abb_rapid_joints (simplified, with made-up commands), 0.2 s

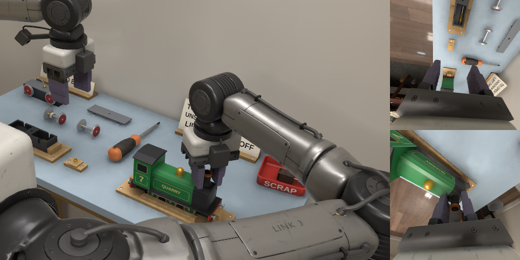R joints 85 43 -84 114 87 -93 -158, 474 -172 951, 1 0 -100, 75 -66 1, 27. L joints 96 39 -86 112 97 -96 -17, 472 148 1031, 0 0 -100, 100 1 0, 58. Torso joints 432. Base. Camera -183 -438 1499, 77 35 -53, 47 -88 10
T_ROB_R: MoveAbsJ [84.9,43.1,-84.5,113.6,86.9,-93.3,-158.4], v10, fine, tool0;
T_ROB_R: g_MoveTo 27.5;
T_ROB_L: MoveAbsJ [96.3,39.3,-85.5,111.7,97.4,-96.1,-16.6], v10, fine, tool0;
T_ROB_L: g_MoveTo 57.7;
Set_torso [431.6];
Set_base [0.0,0.0,0.0];

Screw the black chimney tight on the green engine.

T_ROB_R: MoveAbsJ [84.9,43.1,-84.5,113.6,86.9,-93.3,-157.8], v10, fine, tool0;
T_ROB_R: g_MoveTo 0.5;
